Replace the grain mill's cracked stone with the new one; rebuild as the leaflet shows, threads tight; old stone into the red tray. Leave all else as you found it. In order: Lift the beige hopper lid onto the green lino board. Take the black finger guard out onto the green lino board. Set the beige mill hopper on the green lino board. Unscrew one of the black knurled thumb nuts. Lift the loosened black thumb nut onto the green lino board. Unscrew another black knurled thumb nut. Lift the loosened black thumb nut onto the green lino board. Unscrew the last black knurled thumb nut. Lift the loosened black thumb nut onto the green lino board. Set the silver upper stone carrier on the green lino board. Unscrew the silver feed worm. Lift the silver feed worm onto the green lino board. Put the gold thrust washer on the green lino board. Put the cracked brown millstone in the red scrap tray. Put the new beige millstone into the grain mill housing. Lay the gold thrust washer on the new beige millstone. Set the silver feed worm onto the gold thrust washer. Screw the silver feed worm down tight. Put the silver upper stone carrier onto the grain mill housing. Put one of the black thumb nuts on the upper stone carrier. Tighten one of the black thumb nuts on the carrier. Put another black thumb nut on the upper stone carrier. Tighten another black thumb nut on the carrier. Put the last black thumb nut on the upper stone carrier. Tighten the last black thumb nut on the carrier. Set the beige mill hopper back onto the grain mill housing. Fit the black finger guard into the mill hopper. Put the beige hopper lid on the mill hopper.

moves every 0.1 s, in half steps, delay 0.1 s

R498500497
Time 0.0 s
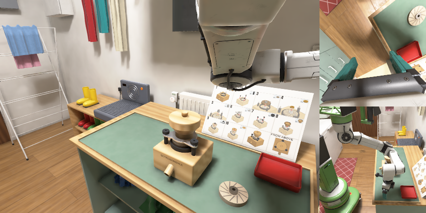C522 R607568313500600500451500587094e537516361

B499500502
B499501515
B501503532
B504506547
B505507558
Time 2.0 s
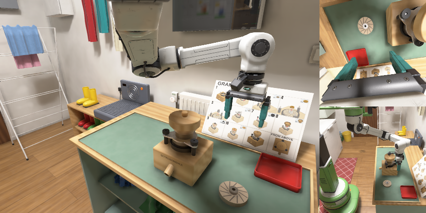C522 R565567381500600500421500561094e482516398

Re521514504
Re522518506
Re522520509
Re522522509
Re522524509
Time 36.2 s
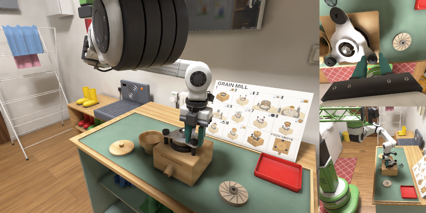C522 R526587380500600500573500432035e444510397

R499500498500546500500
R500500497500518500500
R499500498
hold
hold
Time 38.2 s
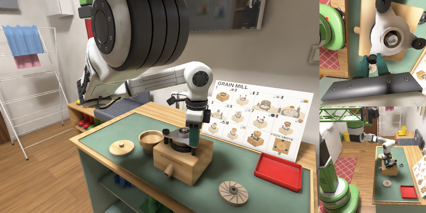C522 R526587381500600500510500599026e442544381

R500500497499376498500
R500500497500376500500
R500500497499376498500e541556472
R500500497499378498500e530528490
R500500497499378498500e522508506
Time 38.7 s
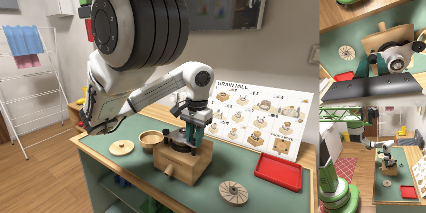C522 R526587380500600500415500553026e447558371

R500500497499378498500e518500511
R500500497499378498500e517500512
R499500498500380500500e518500514
R499500498502396499500e513490520
R499500498502418499510e509480528
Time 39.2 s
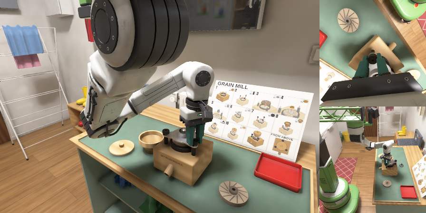C522 R526587380500600500414500449026e446557372

R499500498500454500500e510482527
R500500497500482500500
hold
R498500497
hold
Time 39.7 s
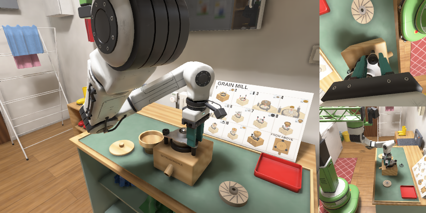C522 R526587380500600500433500426036e446555373

hold
hold
R499500498502532499500e502452549
R499500498502566499500e490406577
R497498500500594500500e499404576
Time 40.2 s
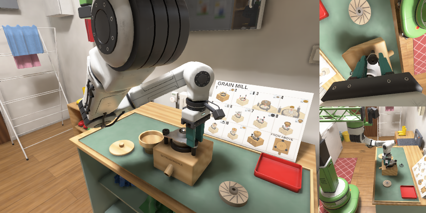C522 R526587380500600501418500443036e442546380

R499498498499610498500
R499500498499620498500e516438548
R499500498500622500500
R499500498500622500500
R499500496500620500500
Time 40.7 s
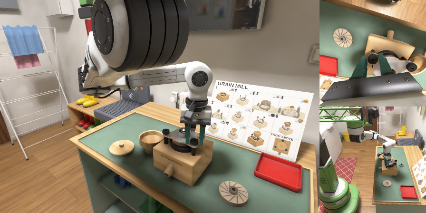C522 R526587380500600500410500545036e441527390

R498500497500618500500
R499500498500614500500
R499500498500614500500
R500500497500618500500
R500500497500622500500
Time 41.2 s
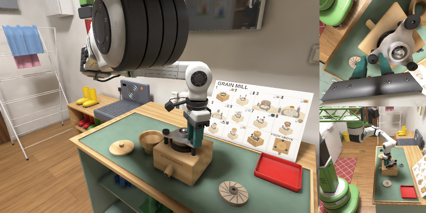C522 R526587380500600500496500600036e443514396

R499500498500622497500
R498500497499618498500e521498512
R498500497500614500500e522512509
R500500497500612500500e524516509
R499500498502610499500e519520506
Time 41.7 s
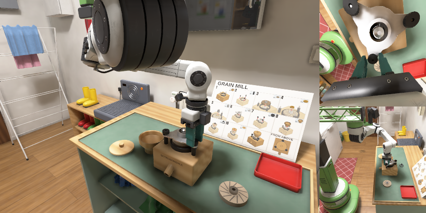C522 R526587380500600500586500552036e444509397

R498500497502610499500
R498500497502610499500e520514507
R499500498500612500500e523518508
R500500497500610500500e522524506
R499500498500608500500
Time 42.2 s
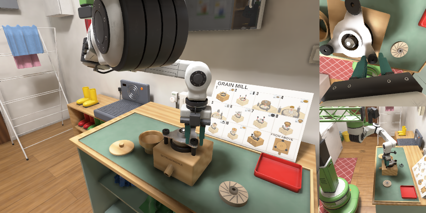C522 R526587381500600500590500455036e444510397

R498500497500596500500e524504512
R499500498502580499483
R500500497502546499500
R499500498500516500500
R498500497500502500500
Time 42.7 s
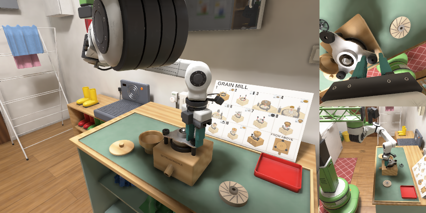C522 R526587380500600500551500414028e445507398

hold
hold
R499500496500494500500
R499500496500470500500
R499500496500438500490
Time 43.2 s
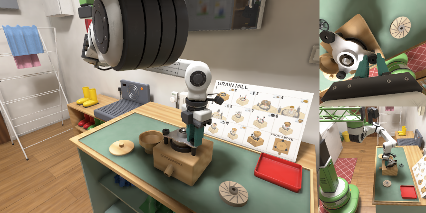C522 R526587381500600500558500419026e444508398

R499500496500408500500
R499500496500388500500
R499500496500378500500
R499500496500376500500
R499500496499376498500
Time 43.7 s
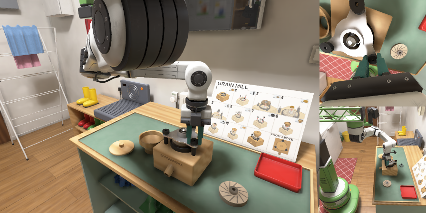C522 R526587381500600500600500502026e442521393

R499500496499376498500
R499500496499376498500
R499500496499376498500
R499500496499376498500
R500500497499378498500
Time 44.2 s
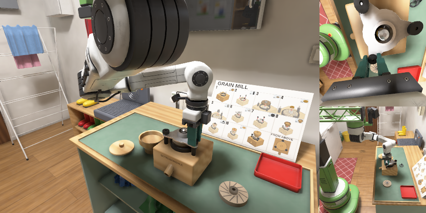C522 R526587381500600500542500591026e441537385

R500500497499378498500
R500500497499376498500
R500500497499376498500
R500500497499376498500
R500500497499376498500e540556470
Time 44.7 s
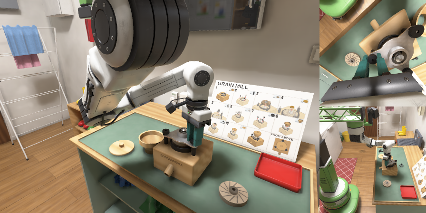C522 R526587381500600500437500578026e445554374

R500500497499378498500e530530490
R500500497499378498500e522508506
R500500497500378500500e518502511
R500500497500378500500e517502512
R499500498500380500500e516498515
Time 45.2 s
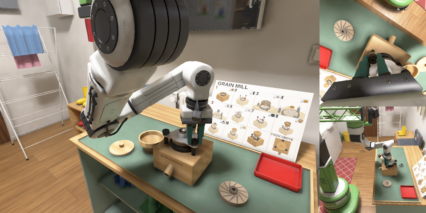C522 R526587380500600500402500478026e447558371

R499500498500396500500e512488523
R499500498500418500510e507480530
R499500498502452499500e510482527
hold
hold
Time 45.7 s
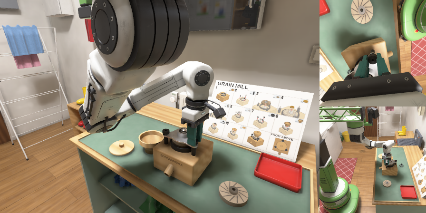C522 R526587380500600500432500426026e445555374

hold
hold
hold
hold
R498500497500506500500
R499500496500530500500e505454546
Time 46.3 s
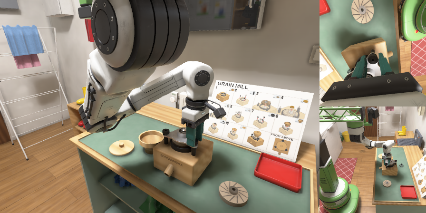C522 R526587381500600500432500427036e445555374

R500500497500562500500e496410575
R497500500500592500500e500406573
R499500498500612500500
R499498498500620500500e517438550
R499500498499622498500
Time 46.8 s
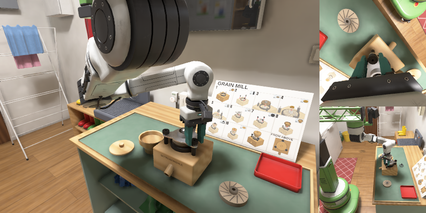C522 R526587380500600500400500491036e441533387

R498500497499622498500
R498500497500620500500e526448538
R499500498502616499500e530462530
R499500498500614500500
R499500498500616500500
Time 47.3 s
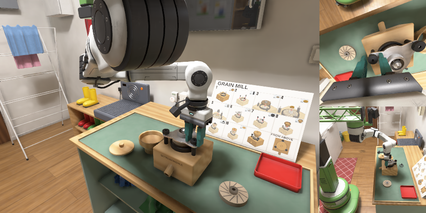C522 R526587380500600500446500584036e442520394

R499500498500618500500
R499500496500616500500
R500500497502614499500
R499500498502612499500e524500512
R499498498500610500500
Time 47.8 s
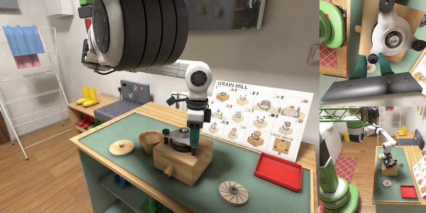C522 R526587381500600500546500589036e444510397

R498500497500610500500e523506510
R499500498500610500500e519522506
R498500497500610500500
R499500496500612500500e520520507
R499500498500612500500e522514509
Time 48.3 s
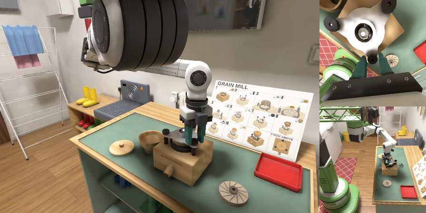C522 R526586381500600500600500508036e444509397

R499502498500610500500e519524506
R499500498502610499500
R499500496502600499500e523508510
R499498498500584500483
R498500497500552500500
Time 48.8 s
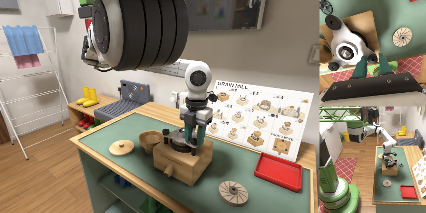C522 R526587380500600500564500423036e444508398

R499500498500522500500
hold
hold
hold
hold
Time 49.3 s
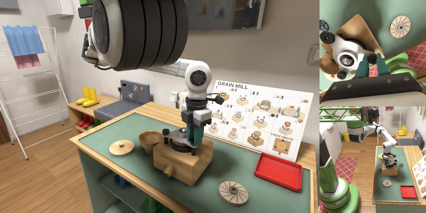C522 R526586381500600500551500414024e445507398

hold
R499500496500468500500
R499500496500434500490
R499500496500406500500
R499500496500390500500
R499500496500380500500
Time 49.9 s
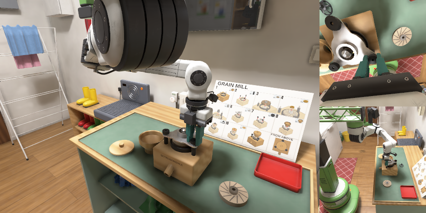C522 R526586381500600500586500450024e443515396

R499500496500376500500
R499500496500376500500
R499500496500376500500
R499500496500378500500e520576477
R499500496499378498500
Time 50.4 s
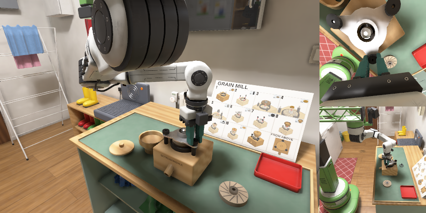C522 R526586381500600500584500555024e441530389

R499500496499376498500
R500500497499376498500
R500500497499378498500
R500500497499378498500
R500500497499376498500
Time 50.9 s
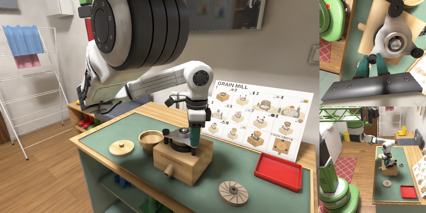C522 R526586381500600500488500599024e443548378

R500500497499376498500
R500500497499376498500e539548478
R500500497499376498500e528522497
R500500497499378498500e520506510
R500500497499378498500e518500511
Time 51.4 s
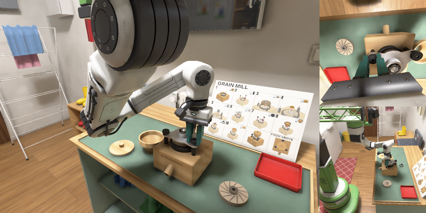C522 R526586381500600500405500532024e447558371

R499498498499378498500e518498514
R498498497500380500500e518498514
R498498497500396500500e518498517
R499498498500420500500e518496517
R499498498500454500500
